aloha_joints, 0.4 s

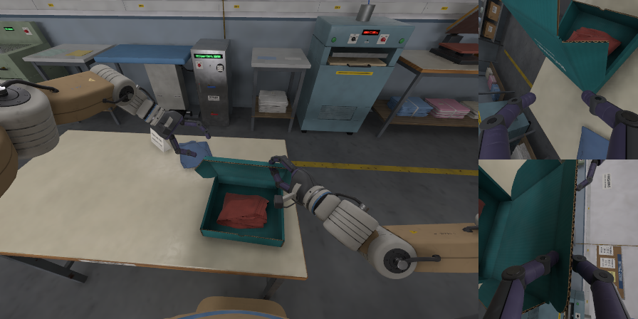R joints 57 39 -103 128 45 -50 46, 450 -70 299, 83 50 -25, 26 4 96, 0, tips 0 -6 145, 0 8 144. L joints 94 21 -114 40 -44 59 73, 556 166 274, 4 -71 -70, -48 60 -64, 62, tips 0 40 146, 0 -39 147. Torso joints 604. Base. Camera 99 5 676, 70 4 -71, 6 -100 0
[1.649, 0.358, -1.997, 0.695, -0.775, 1.022, 1.278, 0.49, 0.000, 0.040, 0.146, 0.000, -0.039, 0.147, 0.993, 0.675, -1.799, 2.234, 0.785, -0.878, 0.797, 0.00, 0.000, -0.006, 0.145, 0.000, 0.008, 0.144, 0.604, 0.000, 0.000, 0.000]

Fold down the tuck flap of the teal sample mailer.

[1.648, 0.346, -2.002, 0.677, -0.775, 1.021, 1.290, 0.49, 0.000, 0.040, 0.146, 0.000, -0.038, 0.146, 0.901, 0.642, -1.786, 2.280, 0.955, -0.886, 0.584, 0.00, 0.000, 0.012, 0.135, 0.000, -0.027, 0.119, 0.604, 0.000, 0.000, 0.000]
